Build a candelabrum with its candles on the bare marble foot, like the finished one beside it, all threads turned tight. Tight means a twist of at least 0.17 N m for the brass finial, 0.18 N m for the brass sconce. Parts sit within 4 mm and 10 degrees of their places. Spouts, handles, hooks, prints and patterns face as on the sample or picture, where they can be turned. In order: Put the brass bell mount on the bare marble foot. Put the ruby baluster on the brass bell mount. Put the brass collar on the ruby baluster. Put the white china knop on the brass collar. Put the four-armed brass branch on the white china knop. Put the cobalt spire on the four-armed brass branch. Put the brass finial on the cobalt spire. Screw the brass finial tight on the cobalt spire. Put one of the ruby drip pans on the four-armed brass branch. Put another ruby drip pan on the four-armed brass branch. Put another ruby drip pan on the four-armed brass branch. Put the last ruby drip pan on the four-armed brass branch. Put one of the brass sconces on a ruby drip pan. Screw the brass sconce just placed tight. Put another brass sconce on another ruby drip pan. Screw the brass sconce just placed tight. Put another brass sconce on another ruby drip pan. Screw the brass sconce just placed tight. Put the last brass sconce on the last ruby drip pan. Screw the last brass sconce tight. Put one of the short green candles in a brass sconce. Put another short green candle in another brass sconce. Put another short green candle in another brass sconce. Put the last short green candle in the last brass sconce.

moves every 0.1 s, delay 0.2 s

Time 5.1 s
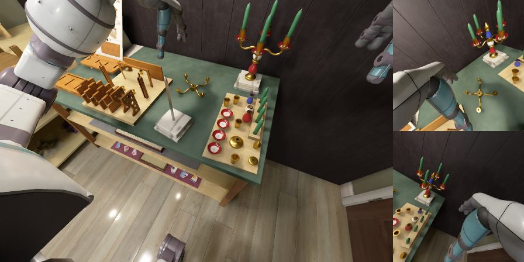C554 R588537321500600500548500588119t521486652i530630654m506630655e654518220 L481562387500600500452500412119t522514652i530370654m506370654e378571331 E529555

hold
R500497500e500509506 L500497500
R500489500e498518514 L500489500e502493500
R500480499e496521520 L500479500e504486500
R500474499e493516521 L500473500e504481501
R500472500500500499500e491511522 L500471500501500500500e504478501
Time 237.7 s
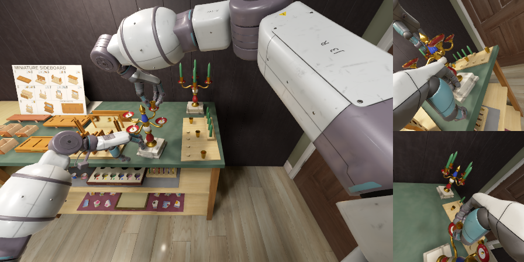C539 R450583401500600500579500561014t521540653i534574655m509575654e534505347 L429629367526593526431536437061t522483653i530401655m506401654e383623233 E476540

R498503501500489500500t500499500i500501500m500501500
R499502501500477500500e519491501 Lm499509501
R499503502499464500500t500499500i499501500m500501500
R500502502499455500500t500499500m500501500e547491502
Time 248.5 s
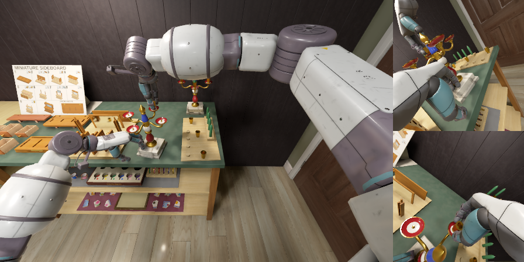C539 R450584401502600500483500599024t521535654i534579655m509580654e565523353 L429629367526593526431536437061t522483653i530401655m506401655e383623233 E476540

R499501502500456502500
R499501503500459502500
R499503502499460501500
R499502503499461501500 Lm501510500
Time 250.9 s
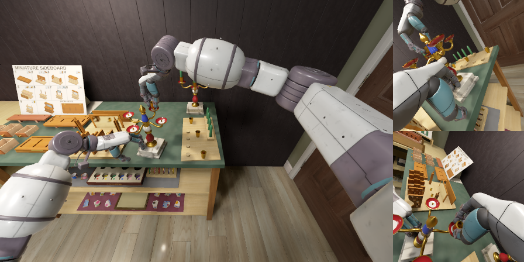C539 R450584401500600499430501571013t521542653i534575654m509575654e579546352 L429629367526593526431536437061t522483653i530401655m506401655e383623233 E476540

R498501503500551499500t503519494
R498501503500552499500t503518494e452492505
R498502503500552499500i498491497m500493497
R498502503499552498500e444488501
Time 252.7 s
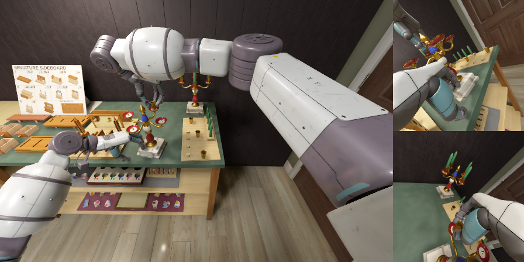C539 R450584401500600500579500561015t521540653i534575655m509576654e538526352 L429629367526593526431536437061t522483653i530401655m506401654e383623233 E476540

R500502502500453500500t500497500i499503500m500503500
R501503502499449500500m500503499
R500501502499448501500
R500501502499448502500i500501500m500501500
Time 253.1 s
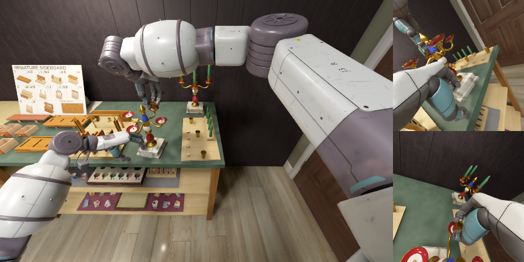C539 R450584401501600500542500591019t521538653i534578655m509578654e550518352 L429629367526593526431537437061t522483653i530401655m506401654e383623233 E476540

R500502502500449502500m500500501e551513498
R501502503500451502500
R500501503499454502500
R500502503499458501500e523515498
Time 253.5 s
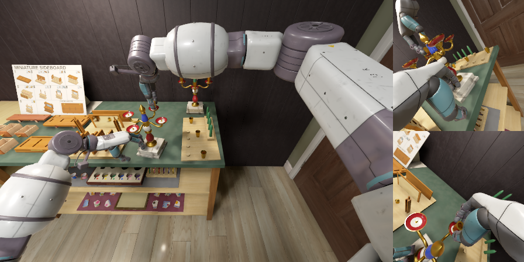C539 R450584400502600500472501596023t521536653i533580655m509580654e570522352 L429629367526593526431536437061t522483653i530401655m506401654e383623233 E476540

R500502503499461501500
R500502503499462502500
R499503504499463502500
R499502504499463501500
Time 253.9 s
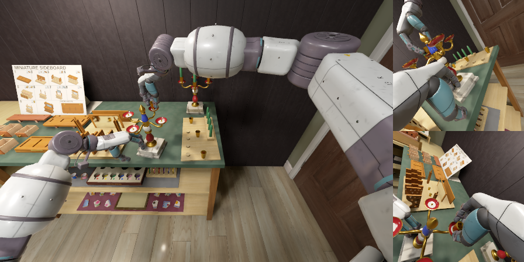C539 R450583400502600501423501563023t521536653i533580655m509580654e580527351 L429629367526593526431536437061t522483653i530401655m506401654e383623233 E476540

R499502504499462500500e483535505
R499502503499460500500e472549506 Lm501510500
R499504503499458500500t500501500i500498500m500499500e461551505
R499505503498461500500t500505500i500495500m500496500e459534503
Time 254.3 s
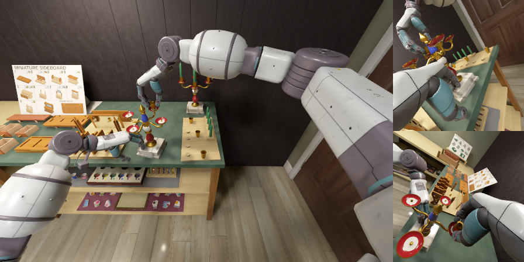C539 R450583401500600501403500523023t521536653i533580655m509580654e578537352 L429629367526593526431536437061t522483653i530401655m506401654e383623233 E476540

R499503503498468500500i500495500m500496500e462513503
R499502502499480499500t500505500i500495500m500495500
R499502501500493499500t501504499i500497499m500499500
R500502501499508499500t502516495i499492497m500494497
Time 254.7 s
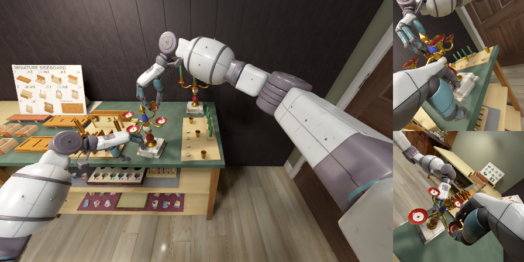C539 R450584401499600500407499464017t521539653i534577655m509577654e564551354 L429629367526593526431536437061t522483653i530401655m506401654e383623233 E476540

R500503501499521499500t502521493i498490496m499492496
R500502501499532499500t502518494i498492497m500494497e532496497
R499501501500539500500t503518494i498491497m500493497 Lm500510501
R499501501500542500500t503520493i498490497m500492497
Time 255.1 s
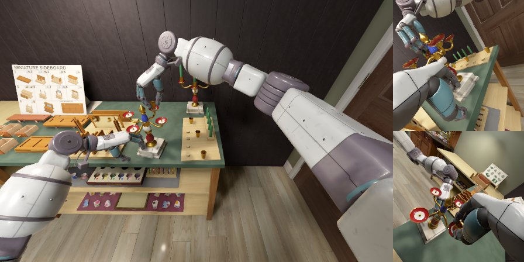C539 R450584401500600500405500470013t521541653i534575654m509576654e566551354 L429629367526593526431536437061t522483653i530401655m506401654e383623233 E476540

R499501501500543501500t503521492m499491496e526487497
R498501501500542501500t503520493e519491497
R498501501500542500500
R498501501500541500500i498489496
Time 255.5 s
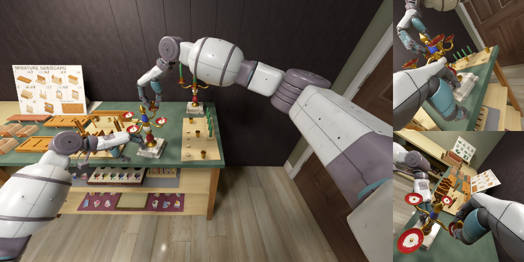C539 R450584401501600499403501525013t521542653i534575654m509576654e578547352 L429629367526593526431536437061t522483653i530401655m506401654e383623233 E476540

R498501502500542500500 L500517500
R498501502500544500500 Lm500510500
R498502502500547499500e472490505
R498501502500550498500
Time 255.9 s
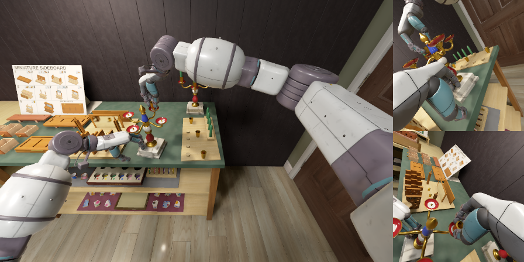C539 R450584400499600499433500574013t520542652i534575654m508576653e579545352 L429629367526593526431536437061t522483653i530401655m506401655e383623233 E476540

R498501502500551498500
R498502503500552498500t504521493e447494504
R498502503500552498500e445491501
R498502502499552498500e442476499
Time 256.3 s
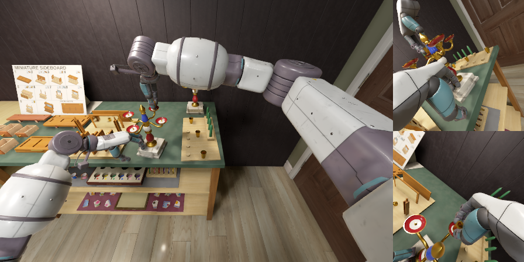C539 R450584400499600499494501600013t520542653i534575654m508575653e566542354 L429629367526593526431536437061t522483653i530401655m506401654e383623233 E476540

R498502502499549498500e448460495
R498502502499541498500e454462494
R499501502499529498500e467473494
R500502502499515498500
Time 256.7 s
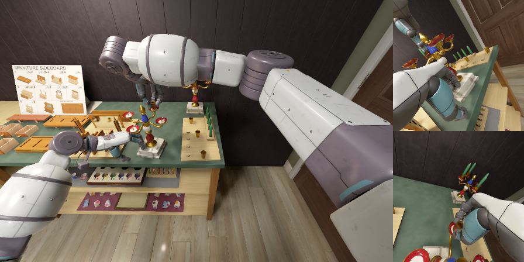C539 R450584400498600500554501584013t521542653i534575654m508575653e546534354 L429629367526593526431536437061t522483653i530401655m506401654e383623233 E476540

hold
Rt503516495i498491497m500494498 L500516500
Rt502514496i499492498
Rt502513496i499493498m500495498 L500516500
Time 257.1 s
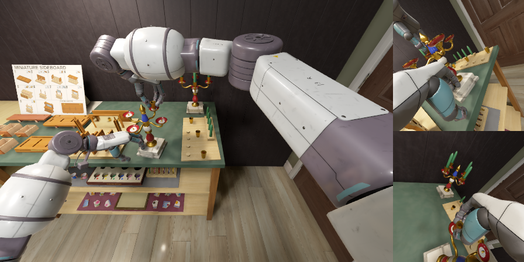C539 R450584400500600500579500561013t521542653i534575654m508575653e537527352 L429629367526593526431537437061t522483653i530401655m506401654e383623233 E476540

R499502502t501506498i499497499m500498499e500494499
R499502502500499500500t500501500i499500500m500500499e500491499
R498501502500491500500t500499500i500501500m500501500e508481498
R498502502500480500500i500501500e518473498 Le501497501
R499501502500466500500t500499500m500501500e533474499 Lm500511500
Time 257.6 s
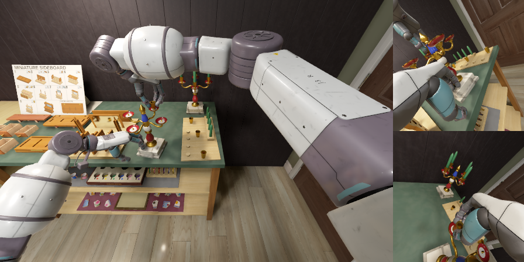C539 R450584401500600500579500561015t521540653i534576654m508576653e537525352 L429629367526593526431536437061t522483653i530401655m506401654e383623233 E476540

R500503501499456501500t500498500i500502500m500502500
R501501502499450501500
R501501502500448501500i500502500m500502500 Lm501511500
R500501502500448501500
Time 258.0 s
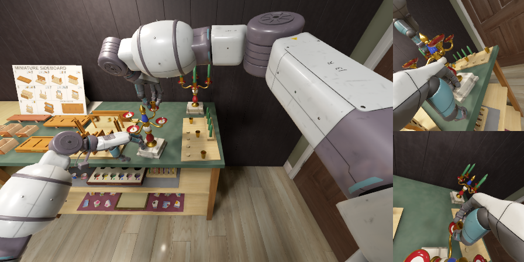C539 R449584401501600500547500588018t521539653i534578655m508578654e548517352 L429629367526593526431537437061t522483653i530401655m505401654e383623234 E476540

R500502502499449501500t500499500e552513498
R500501503499451502500
R501501503499453502500t501499500m501500501e537512497
R501501503500456502500t501499500
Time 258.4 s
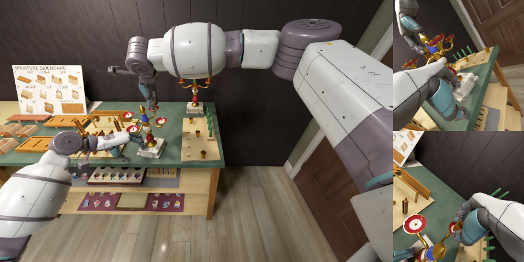C539 R450584400502600500477501597022t521537653i534580655m508580654e569521352 L429629367526593526431536437061t522483653i530401655m506401654e383623233 E476540

R500500504500460502500
R499500504499462502500
R499502504499463501500e501518502
R499502504499463501500
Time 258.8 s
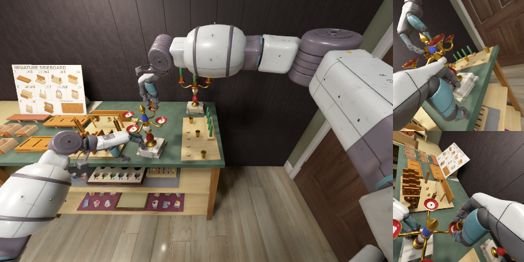C539 R450583400501600501425500566023t521536653i534580655m509580655e580525351 L429629367526593526431536437061t522483653i530401655m506401654e383623233 E476540

R499501504499463501500e487533505
R499503503499461500500e477551506
R499504503499458500500i500499500e464556506
R499504504498459500500t500503500i500496500m500496500e459538504
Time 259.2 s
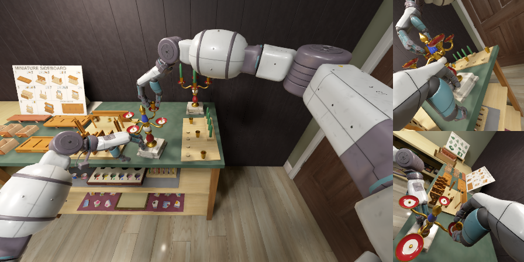C539 R450584401500600501402500520023t522536653i534580655m509580655e579535352 L429629367526593526431536437061t522483653i530401655m506401654e383623234 E476540

R499504503498465499500t500504500i500495500m500495500e460517503
R499501502499476499500t500504500i500495500m500495500 Lm500510501
Rt500504500i499500500m500496500
R500501502499504499500t500507498i499496498m500497498
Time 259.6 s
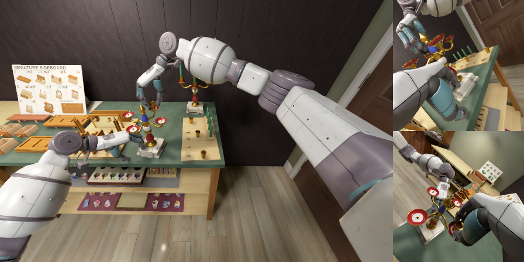C539 R450584401499600500406499467018t522538653i534577655m509577655e565550354 L429629367526593526431536437061t522483653i530401655m506401654e383623233 E476540

R500502502499518499500t501517494i498491497m499492496
R500502501500529499500t502525491i498487496m499489494
R500501501500537500500t503522492i498489496e538492496
R499501501500541501500t503523492i498488496m499488495
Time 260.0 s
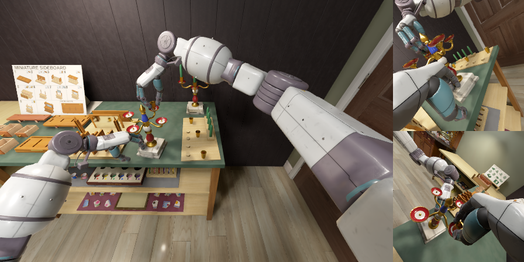C539 R450584401500600500406500467015t521540653i534575654m509575654e565550354 L429629367526593526431536437061t522483653i530401655m506401655e383623233 E476540

R499501501500542501500
R499501501500541501500
R499501501500541500500e511493498
R498501501500541500500t504522493 Lm500511500
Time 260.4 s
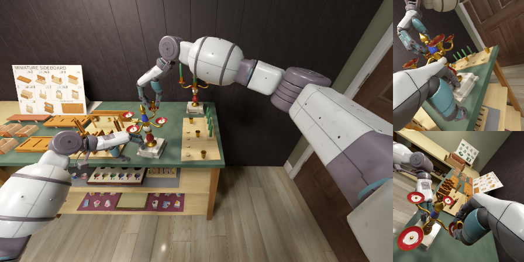C539 R450584401501600499402501520013t520541652i534574654m509575654e577547353 L429629367526593526431536437061t522483653i530401655m506401655e383623233 E476540

R498501501500542500500
R498501501500544500500t504520493i498490497m500490496
R498501502500547499500t504519494e478489504
R497501502500549499500 Lm501510500
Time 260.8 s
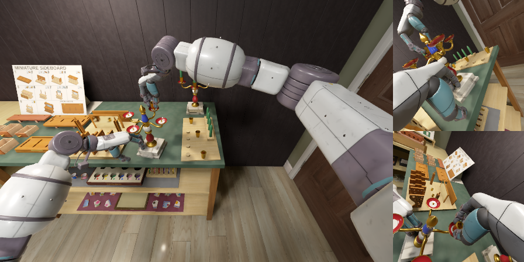C539 R450584400500600499428501570013t520541653i534574654m508575654e579544352 L429629367526593526431536437061t522483653i530401655m506401655e383623233 E476540

R497501502501551499500t503518494i498490497m499491496
R497501502501552499500e451493504
R497501502500553498500t503517494i499491497
R497502502499552498500e443482500
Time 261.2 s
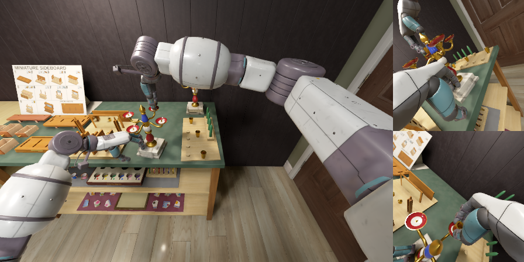C539 R450584400499600499486501599013t521541653i534574655m509575654e568541354 L429629367526593526431536437061t522483653i530401655m506401655e383623233 E476540

R497502502499551498500e446464496
R498501502500544498500e451459494 Lm500510500
R498501502500535498500t504519494i498491497e460468493
R499501502500521498500
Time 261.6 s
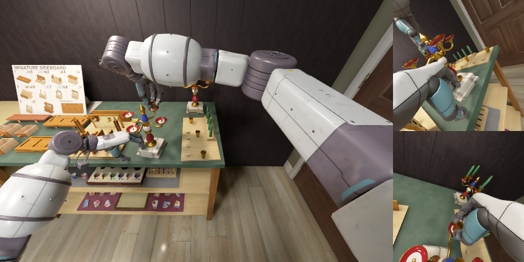C539 R449584400499600499555502584013t520541652i534574654m508574654e548534354 L429629367526593526431536437061t522483653i530401655m506401654e383623233 E476540

Rt504520494i497490497m500491497
Re496497499
hold
hold
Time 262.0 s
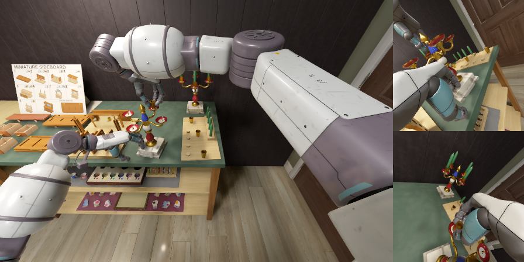C539 R450583400500600500579500562012t520541652i534574654m508574654e538525352 L429628367526593526431537437061t522483653i530401655m506401654e383622233 E476540

R498502502t503511497i499494498m500495498e499496499
R498502502500499501500t500501500i500499500m500499500e501491499
R498502501500489501500t500499500i500501500m500501500e511489500
R499502501499478500500
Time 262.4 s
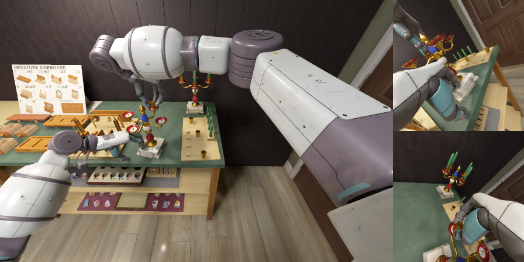C539 R449584401501600500579500562013t520541653i534574655m508574654e537525352 L429629367526593526431536437061t522483653i530401655m506401654e383623233 E476540

R500502502499464500500t500499500i500501500m500501500
R501503502500454500500m500501499e548496504
R501501501500449501500t500497499i500502499m500503499
R501501501500448501500t500497499i499503499m500504499e556501500
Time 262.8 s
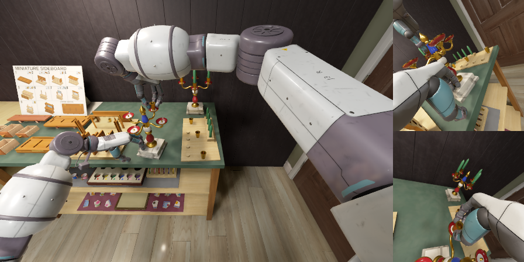C539 R449585401500600499559500581017t520539653i534577655m508576655e544523353 L429630367526593526431536437061t522483653i530401655m506401654e383623233 E476540

R500500502500448501500m500502500
R500501502500449501500t500500501e549508497
R500502502499451502500m500500501
R500501503499453502500e536512496
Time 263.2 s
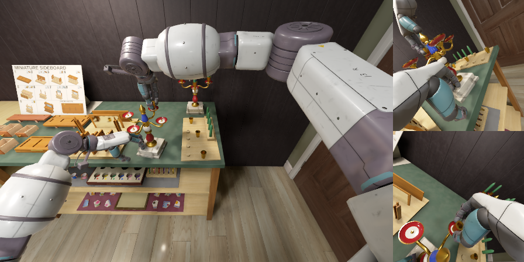C539 R450584400501600500500500600022t520536652i534579654m508579654e565522353 L429629367526593526431536437061t522483653i530401655m506401654e383623233 E476540

R501502504499457502500
R500501504499460502500
R500503503499461501500t501499500
R499501504499462501500 L500516500
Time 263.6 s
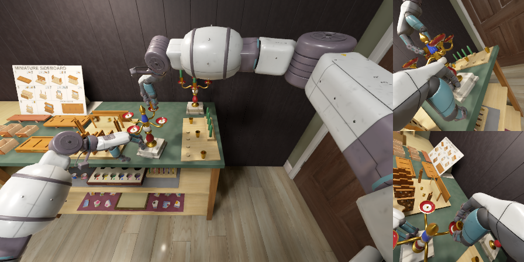C539 R450584400501600501432500574022t520537653i533580654m508580655e579527351 L429630367526593526431536437061t522483653i530401655m506401654e383623233 E476540

R499502504499463501500m501500500
R499502503499463501500e484536505
R499502503499460500500e473550505
R499503503499457500500t500501500m500498500e460550505
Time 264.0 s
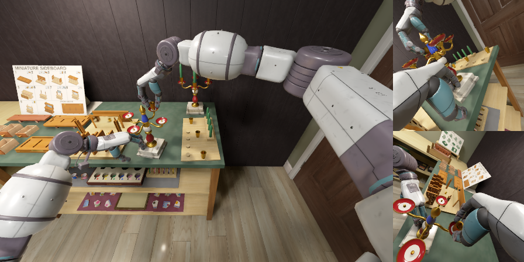C539 R450584401500600501404500529023t521536653i533580654m508580655e580535352 L429630367526593526431536437061t522483653i530401655m506401654e383623233 E476540

R499504503499461500500t500505500i500497500m500499500
R499502502499468500500
R499501502499480499500t500505500i500496500
R499502502t500502499i501500500m500498499
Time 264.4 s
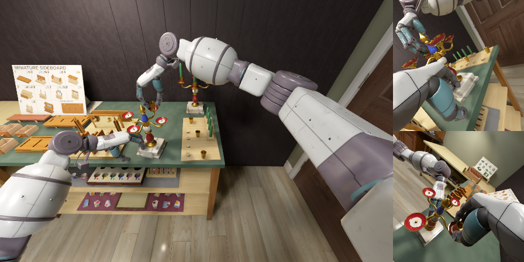C539 R450584401499600501403499474021t521537653i533580654m509579655e568551353 L429629367526593526431536437061t522483653i530401655m506401654e383623233 E476540

Rt502513496i499495498m500492497 Lm500510500
Rt503524491i498490496m499487495
hold
Rt502521492 Lm501509501
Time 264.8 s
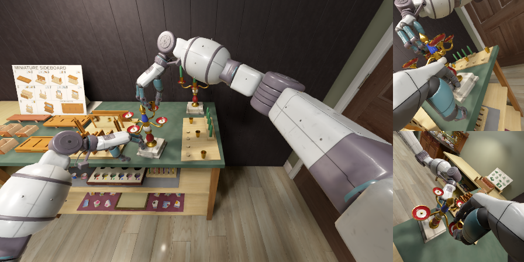C539 R450584401499600500410499457017t521541653i534578654m509579655e561551354 L429629367526593526431536437061t522483653i530401655m506401654e383623233 E476540

hold
R498502501500503499500
R498502501500509499500t502521492i499490497m500488495
R498501501500515500500t502522492
R499501502499522500500t503524491m499487495
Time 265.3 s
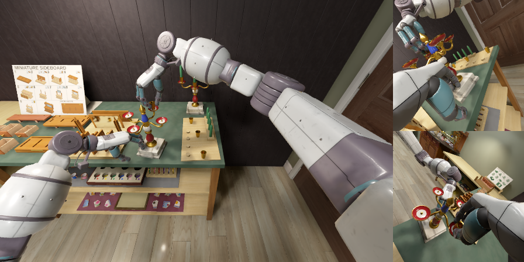C539 R450584401500600500409500459013t522543652i533576653m509577654e562551354 L429629367526593526431536437061t522483653i530401655m506401654e383623233 E476540

R499501501499526500500t503525491i498490497 Lm500509500
R499501501500528500500e527494497
R499501501500528500500t503524491i498491497
R500501502500528501500t504523492
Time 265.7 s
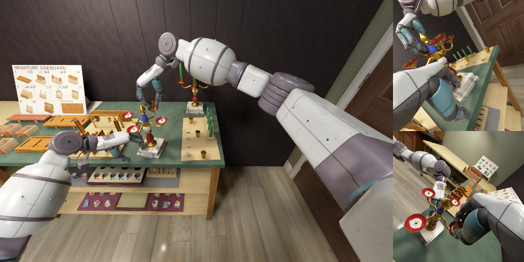C539 R450584401501600499401501485013t521543652i533575653m508577654e569551353 L429629367526593526431536437061t522483653i530401655m506401654e383623233 E476540

R499501502500528501500t504521493i499492497m500488495
R499501502500529500500t504517494i499494498m500490496e514489498
R499501502500529500500t504517495
R499501502500528500500t505518494
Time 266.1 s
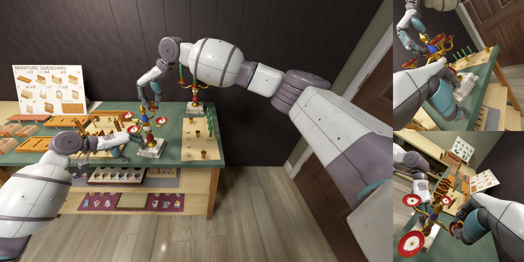C539 R450584401500600500403500524013t519543652i533575653m508577654e577549352 L429629367526593526431536437061t522483653i530401655m506401654e383623233 E476540

R499501502500524500500t506521493i498493498m500488495 Lm500510501
R499501503500516500500t507523492i498492498m500487495
R499502503500492500500
Rm499487494
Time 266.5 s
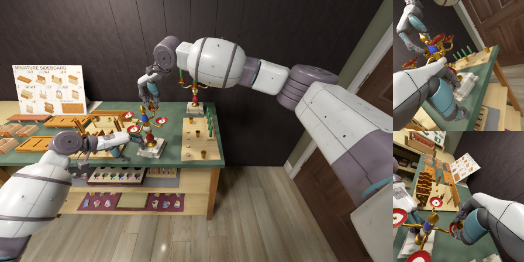C539 R450584400500600500418500558013t518543652i533574653m509577654e580545352 L429629367526593526431536437061t522483653i530401655m506401654e383623233 E476540

Rt508523492i498492497
R499502502
hold
Rt503512497i499496499m500494498
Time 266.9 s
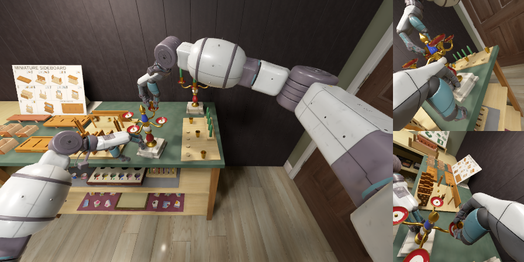C539 R450584400500600500414500552013t520542652i533575654m509577654e580546352 L429629367526593526431536437061t522483653i530401655m506401655e383623233 E476540

Rt500499500i500500501m500499500
R499502503499496499500i500501500m500501500
R499502503499488499500
R499503503500481500500t503510498i499496499m500495498
R499502503500478500500t504520494i499490497m500490496 Lm501509500
R499502503500483500500t504530489i498485495m499485494e494502501
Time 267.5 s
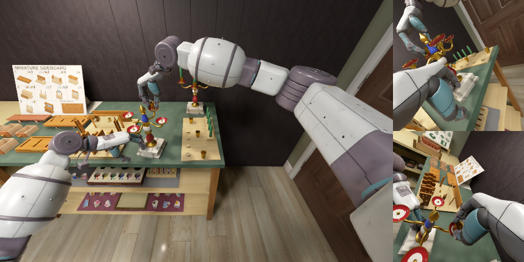C539 R450584401500600499411501546017t520540653i534576654m509578654e579546352 L429629367526593526431536437061t522483653i530401655m506401655e383623233 E476540

R498502502499491500500t503532487i497483494m499484493
R499502501t502532487i497483494 Lm500509500
Rt501533486
Ri497482494 Lm500509500
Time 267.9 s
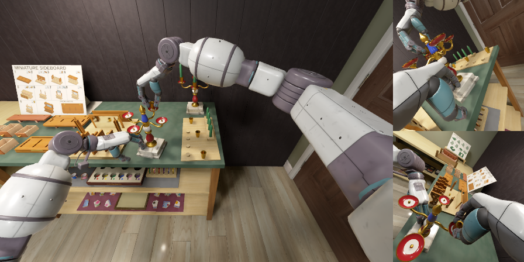C539 R450584401500600500403500524012t523543653i534576654m508576654e578548352 L429629367526593526431536437061t522483653i530401655m506402654e383623233 E476540

R499502501500501500500
R499502502500506500500
R499502502500512499500
R499502502500515499500t501532487i497484494
